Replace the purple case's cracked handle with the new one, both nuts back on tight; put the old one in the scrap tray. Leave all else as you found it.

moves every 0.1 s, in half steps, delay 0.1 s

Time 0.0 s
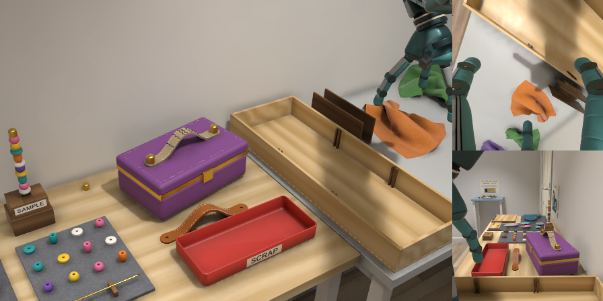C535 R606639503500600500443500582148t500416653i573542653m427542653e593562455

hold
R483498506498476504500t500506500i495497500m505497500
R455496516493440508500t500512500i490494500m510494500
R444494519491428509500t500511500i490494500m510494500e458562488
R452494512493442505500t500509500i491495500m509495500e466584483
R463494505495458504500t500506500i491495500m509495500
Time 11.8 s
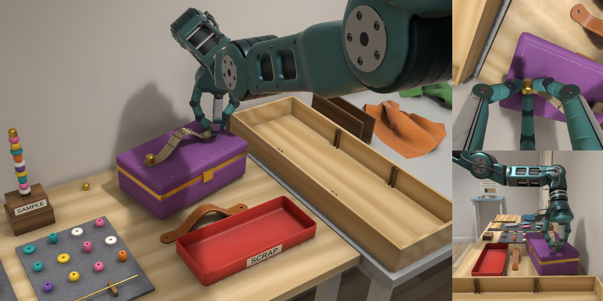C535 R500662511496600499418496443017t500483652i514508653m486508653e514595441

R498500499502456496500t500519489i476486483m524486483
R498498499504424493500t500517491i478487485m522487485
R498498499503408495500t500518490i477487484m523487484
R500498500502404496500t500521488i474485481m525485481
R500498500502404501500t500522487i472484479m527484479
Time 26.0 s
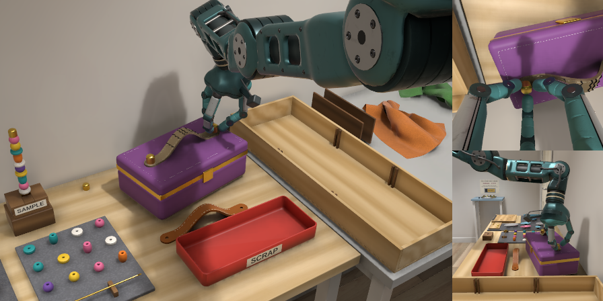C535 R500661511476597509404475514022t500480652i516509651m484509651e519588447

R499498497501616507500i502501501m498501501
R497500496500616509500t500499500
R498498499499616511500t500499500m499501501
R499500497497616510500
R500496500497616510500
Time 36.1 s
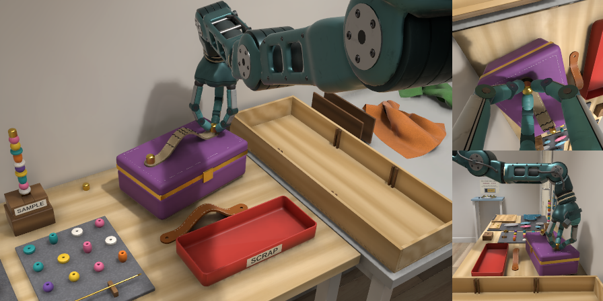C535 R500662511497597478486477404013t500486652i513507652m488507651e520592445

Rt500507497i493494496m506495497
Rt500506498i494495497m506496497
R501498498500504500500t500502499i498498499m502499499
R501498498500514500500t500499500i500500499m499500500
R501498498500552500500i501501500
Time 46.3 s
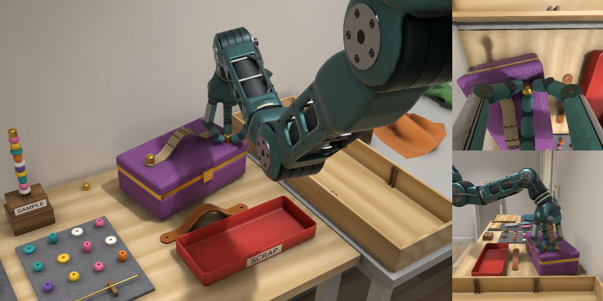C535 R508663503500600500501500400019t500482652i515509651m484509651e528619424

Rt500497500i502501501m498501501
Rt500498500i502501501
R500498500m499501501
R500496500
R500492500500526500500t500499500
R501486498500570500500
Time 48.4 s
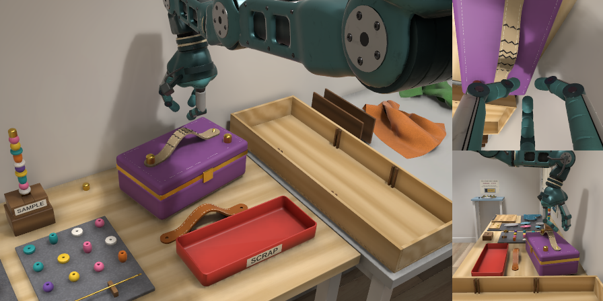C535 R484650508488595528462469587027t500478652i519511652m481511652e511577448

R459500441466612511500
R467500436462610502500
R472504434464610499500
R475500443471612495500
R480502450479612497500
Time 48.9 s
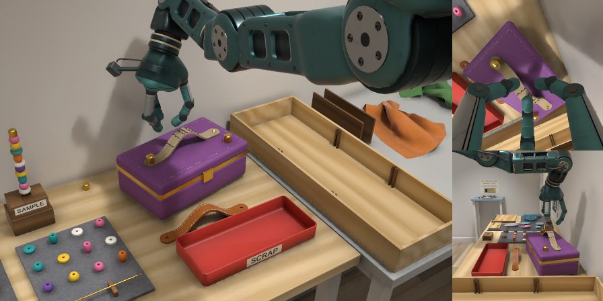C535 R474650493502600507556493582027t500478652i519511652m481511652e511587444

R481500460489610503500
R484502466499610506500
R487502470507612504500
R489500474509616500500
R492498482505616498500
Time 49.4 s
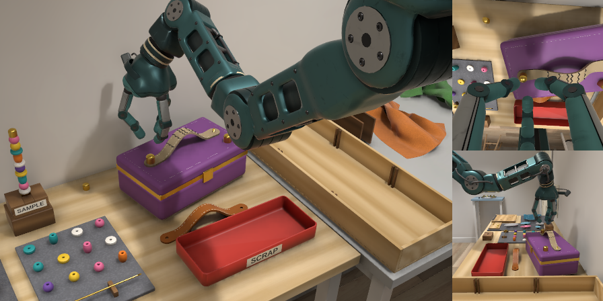C535 R469650482500600498599500488027t500478652i519511652m481511652e516615424

R496498491503584499500
R496498498502538501500
hold
hold
hold
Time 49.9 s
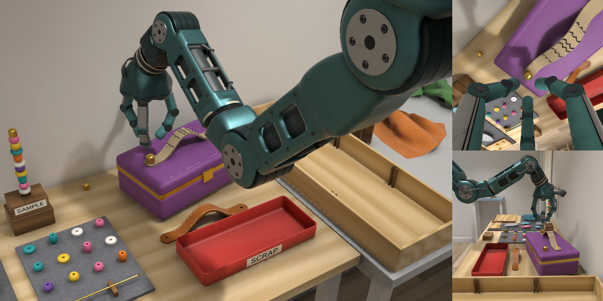C535 R468650481499600500582501443027t500478652i519511652m481511652e515618419

R501502498
Re502492496
R500502500e503482495
Re504474493
Re505472491
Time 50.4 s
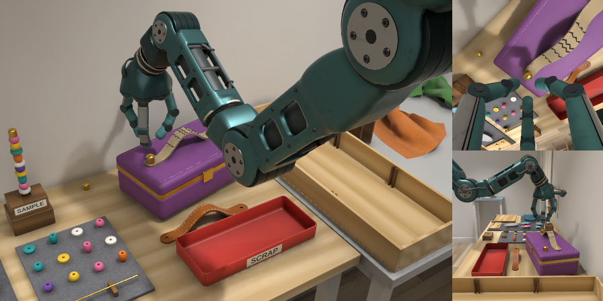C535 R468650481500600500582501443027t500478652i519511652m481511652e516617419

Re505472491
R500500500e504474493
Re503478495
R500498500
hold
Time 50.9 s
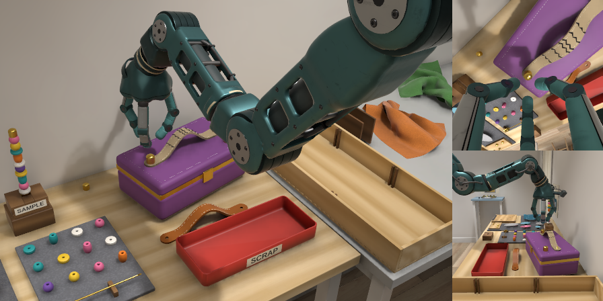C535 R468650481500600500582500443027t500478652i519511652m481511652e517609417

hold
hold
hold
R502528501499512497500
R502556501499520497500
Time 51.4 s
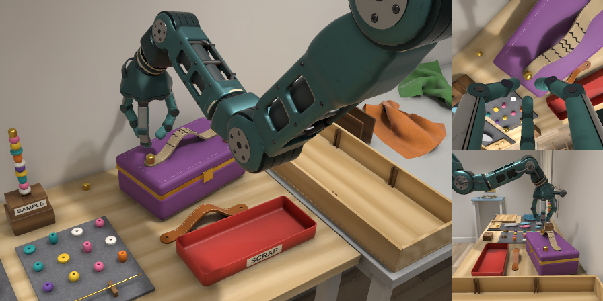C535 R468652481500600500581500441027t500478652i519511652m481511652e517610416

R501564498500518500500
R500548500
R500526500
hold
hold
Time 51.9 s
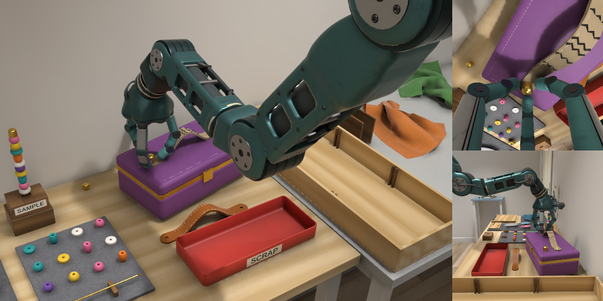C535 R468662481500600500576500435027t500478652i519511652m481511652e517611414

hold
R500500500501498498500t500504500i496498500m504497500
hold
R498500499500494500500t500504501i496497500m505497500
R498498499500492500500t500504501i497498500
R500498500500492500500t500503499i496498498m504497498
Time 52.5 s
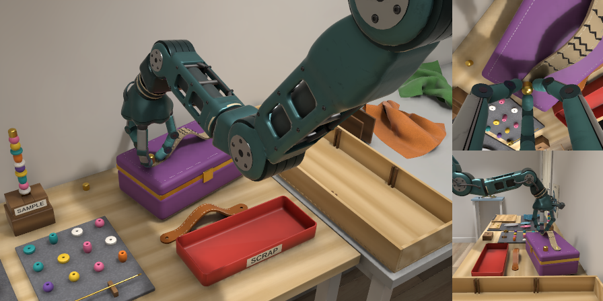C535 R468662481501600500578500437017t500483653i515508653m486508653e517611414

R500500500500486500500t500511495i485492492m515492492
R502500501498450499500t500509495i486492493m514492493
R502498501498408499500t500511494i485491491m515491491
R499500502498384499500t500512493i484491490m516491490
R499498502498378495500t500512494i485491491m515491491
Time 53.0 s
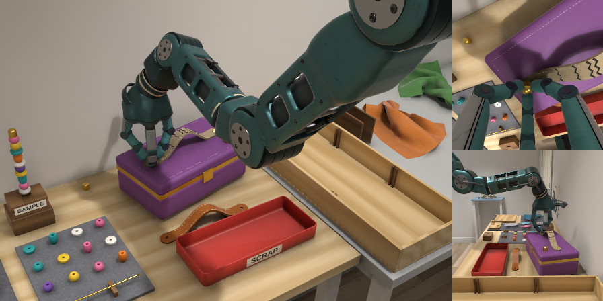C535 R468662481502600500598498478012t500485652i512507652m488507652e518609418

R497498501502378488500i484490490m516491490
R496498498508378482500t500514493i482489488m518489488
R497498496512378482500
R499498497513378484500t500513493
R501498498509376491500
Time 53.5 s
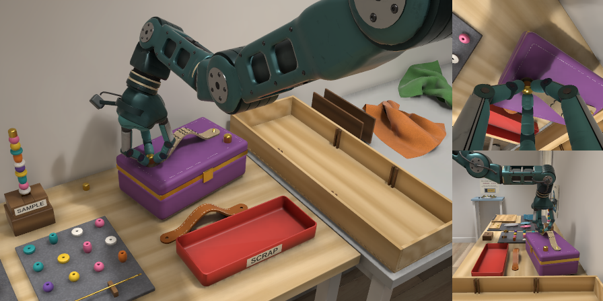C535 R468662481509599514555483582012t500485651i512507652m488507652e507592432

R501496498504376497500e471452516
R503496499500376500500
R502498501500376500500t500514493i480488487m519489487
R502498501500376500500
R502498501500374500500
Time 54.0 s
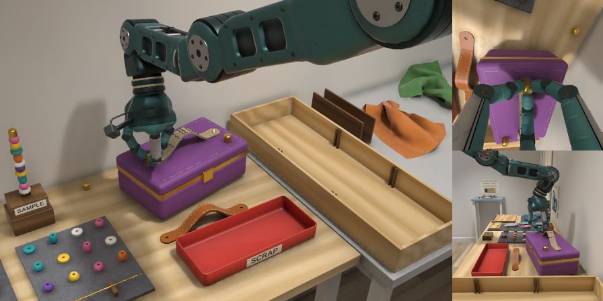C535 R468662481493598518462481590012t500485651i512507652m489507651e502583434

R502498501500374500500
R501498503500374500500
R501498503500376500500
R501498503501376498500
R499498502501376498500
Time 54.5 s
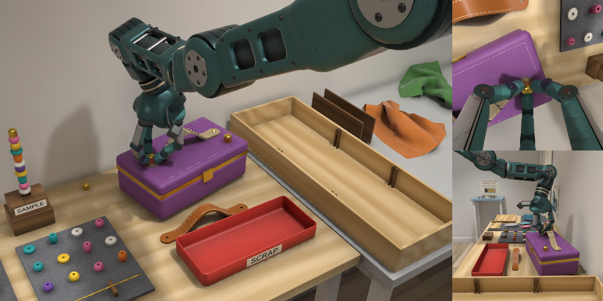C535 R468662481481598499402481495011t500485651i512507652m489506651e501589429

R499500502500376500500
R499500502500376500500t500514493i482488487m518489488
R499500502500376500500
R499500502500376500500t500513493i482488488m517489489
R499500502500380500500
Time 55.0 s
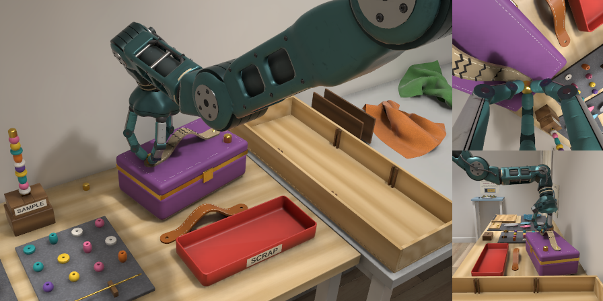C535 R468662481493598482461480410011t500485651i512507651m489506651e506598423

R499500502502420501500
R501500503502466501500
R502500501i482488488m518489488
Ri482488488m518489488
Ri482488488m518489488
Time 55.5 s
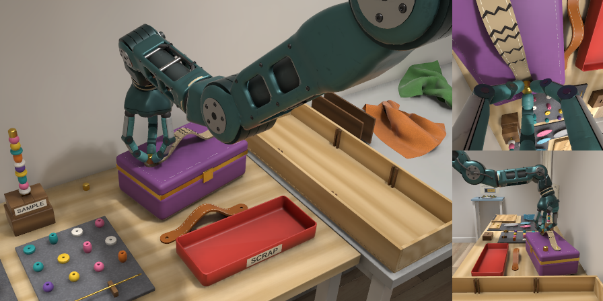C535 R468662481499598481496481402011t500485651i512507651m489507651e508601422

Rt500511495i485490491m515491491
R502496501498506499500t500504498i494496497m506496497
R502492501498514499500t500499500i501500500m499500500
R502494501500548500500t500499500
R503496499500588500500t500498500i502501500m499501500
R502500496500610500500t500497500i502501500m498501500
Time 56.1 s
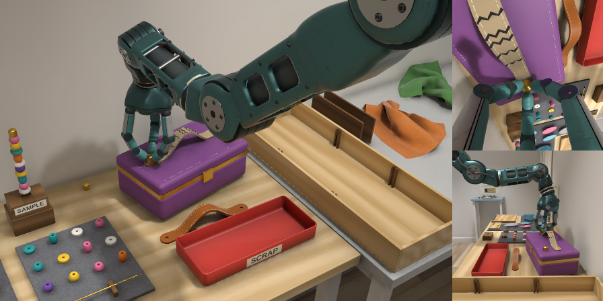C535 R468661481495598482473481405014t500484651i513507652m487507652e506599423

R502500496501614498500t500496500i503502500m497502500
R502502496499614497500i504503500m495503500
R501500498500616500500t500498501i504502501
R501500498500616500500t500498501i503502501m497502501
R501500498500616500500m498501501
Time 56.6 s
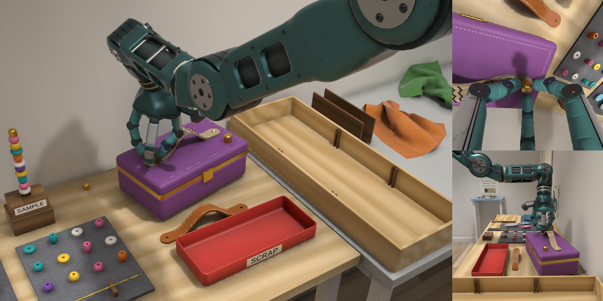C535 R468661481482598495406481473024t500479652i517510652m482510652e502591428

R501500498500614500500
R501502498500614500500
R499502497500614500500
R498500499500616500500
R498500499500616500500
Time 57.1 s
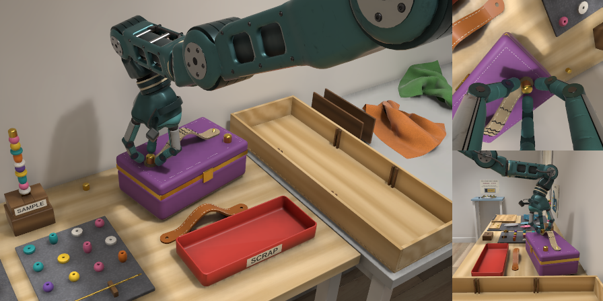C535 R468661480486598513428481567027t500478652i518511652m481511653e501583433

R500500500500616500500
R498500499500614500500
R498500499500614500500
R499500502500614500500
R499502502500616500500
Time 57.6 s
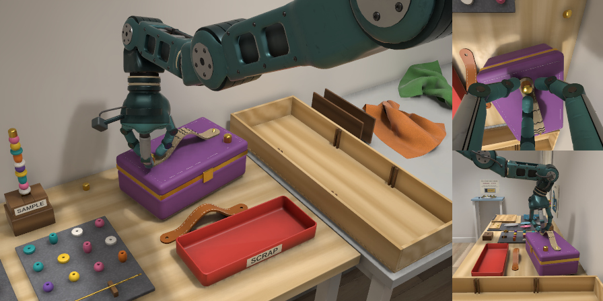C535 R468661481503598520510480598027t500478652i518511652m481511653e504587433

R499500502500614500500
R499500502502614501500
R499500502502614501500
R500500500502616501500
R500500500500614500500
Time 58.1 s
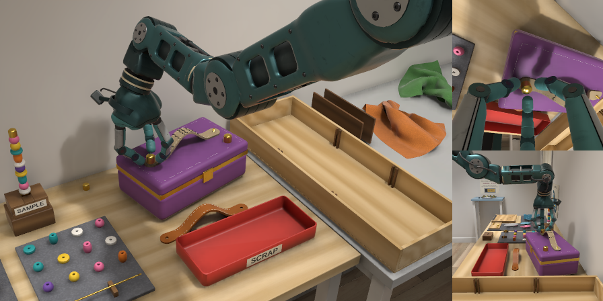C535 R468661481518598508589480542027t500478652i518511652m481511653e509596428

R500504500500610500500
R499502502502574501500
R499502502502530501500
R500500500
hold
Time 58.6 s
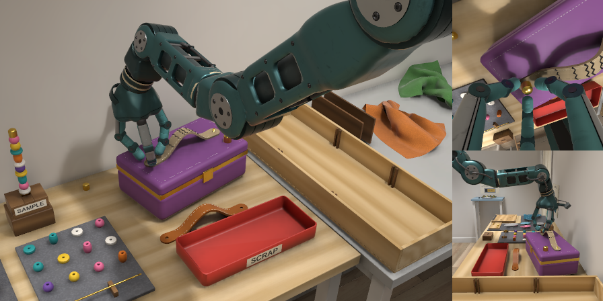C535 R468662481519598494594481471027t500478652i518511652m481511653e510600424

Rt500502500i498499500m502499500
R501500498500498500500t500505500i496498500m505497500
R501500498500496500500t500505500i496497500
R500500500500494500500t500505500i496498500m504498500
R500500500500494500500t500507497i491495495m509495495
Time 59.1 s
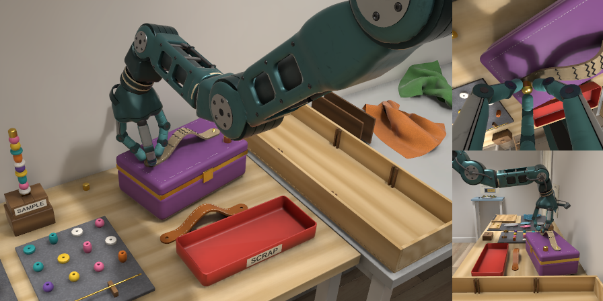C535 R468662481519598495594481473018t500483653i515509653m485508653e510601424

R500500500500492500500t500514493i483490489m517490489
R501500498500486500500t500509495i489493493m512493493
R501498498498450499500t500509495i489494494m512493493
R502498496498406499500t500511494i486492492m515491491
R500500496500382500500t500514493i484491490m516490490
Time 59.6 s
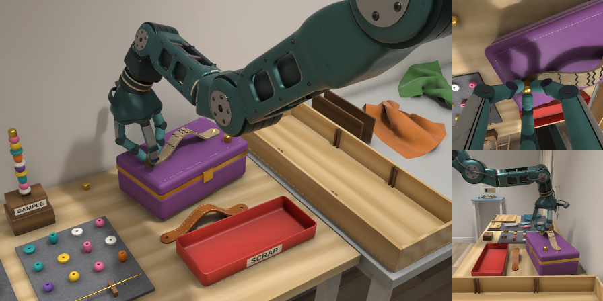C535 R468662481520598502598480509012t500485652i512507651m488507651e510598426

R502500496499376502500t500517491i481489488m519489488
R502500496497376501500t500519489i479487485m521487485
R503500499498376499500t500518490i479488486m521488486
R503500499498376499500m520488486
R503500499500376500500
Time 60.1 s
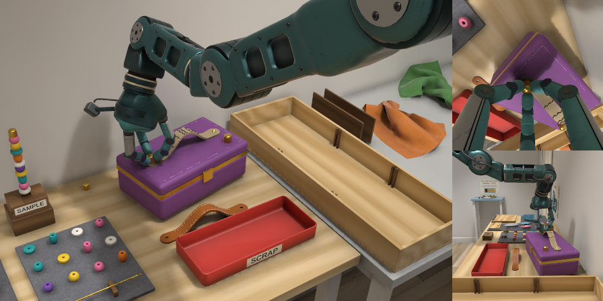C535 R468662481508598518536480591011t500485651i511507651m489506651e506589432

R503500499500376500500
R503500499498376499500i480488487m520488487
R502500501498376499500
R502500501498376499500
R502500501498376499500
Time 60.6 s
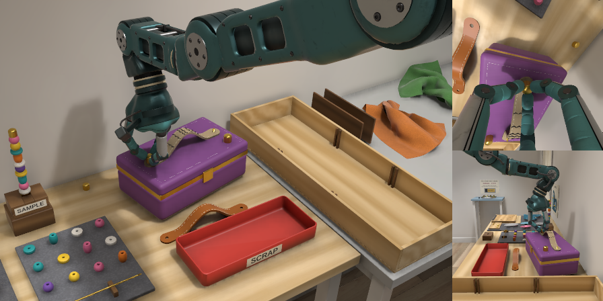C535 R468662481487598514434481573011t500485651i511507651m489506651e501582434

R501500503500374500500i481488487m519488487
R501500503500374500500
R501500503500376500500t500517491i482488488m518488488
R499500502500376500500
R499500502500376500500i482488488m518488488
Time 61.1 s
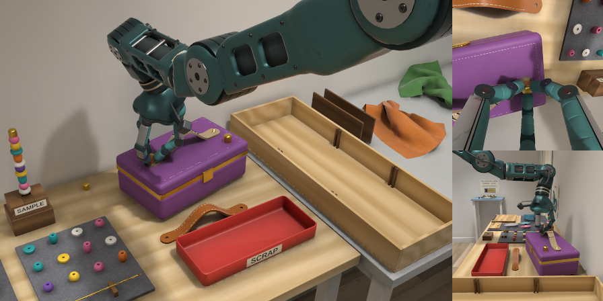C535 R468662481481598496403481484011t500485651i511507651m489506651e501589429

R499500502500376500500i482488488m518488488
R499500502500376500500t500516491i483488488m517488488
R497502501500376500500i483488488m517488488
R497502501502380501500i483488489m517488489
R499500502502420501500i483488488m517488488
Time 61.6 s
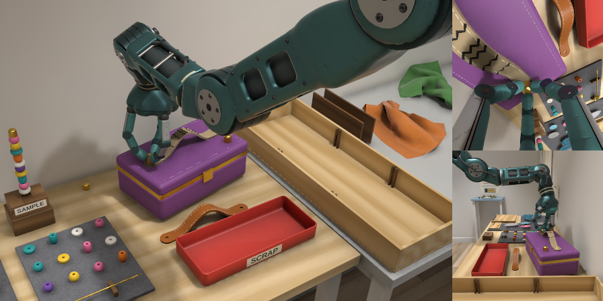C535 R468662481497598481481480404011t500485651i511507651m489506651e507599423

Ri483488488m517488488
R500502500500494500500i483488488m517488488
Ri483488488m517488488
Ri483488488m517488488
Rt500513493i486490491m514490491
R500498500500504500500t500505498i494496497m506496497
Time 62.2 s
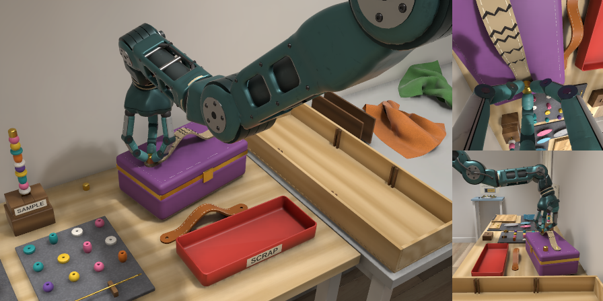C535 R468662481499598481495481402011t500485651i511507651m489507651e507600422

R500494500500512500500t500499500i501500500m499500500
R503494499500548500500t500499500
R503496499500588500500t500499500i501501500m499501500
R504498497501610498500t500498500i502501500m498501500
R501500498501614498500t500497500i503502500m497502500
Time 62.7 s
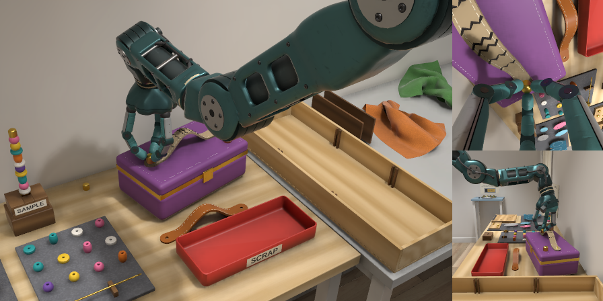C535 R468661481493598482464481409014t500483652i513507651m487508651e506599423

R501500498500614500500
R500500500500616500500t500498500i503502500m497502500
R501500498500616500500t500498500i503502501m497502501
R501500498500614500500i503502501
R501500498500614500500m498501501
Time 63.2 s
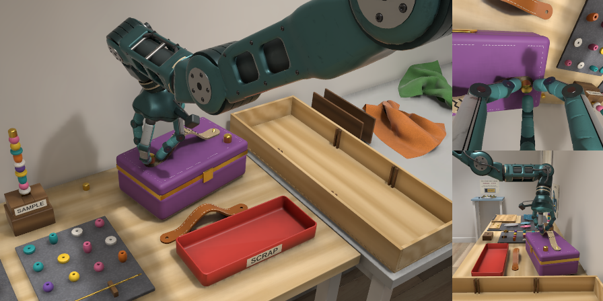C535 R468661481481598499402481493024t500479652i517510652m483510652e502590429

R499502497500616500500t500499500
R499502497500614500500
R498500499500614500500
R500500500500614500500
R500500500500616500500
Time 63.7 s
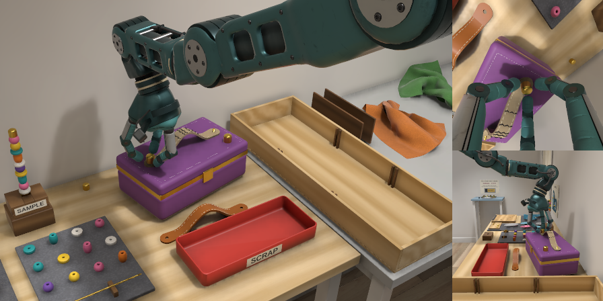C535 R468661480489598516443481580027t500478652i518511652m481511652e501583434

R498500499500616500500
R497500501500614500500
R499500502500614500500
R499500502500614500500
R497500501500614500500
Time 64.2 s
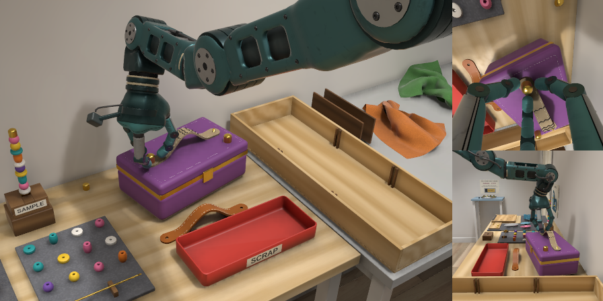C535 R468661481509598518539480590027t500478652i519511652m481511652e506590432

R499500502502614501500
R499500502502616501500
R502502501502616501500
R500502500500614500500
R500502500500610500500
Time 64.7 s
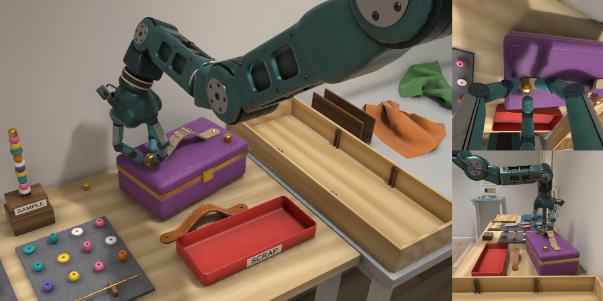C535 R468661481520598503597480513027t500478652i519511652m481511652e510598426

R499502502502574501500
R498502499502530501500
hold
hold
hold
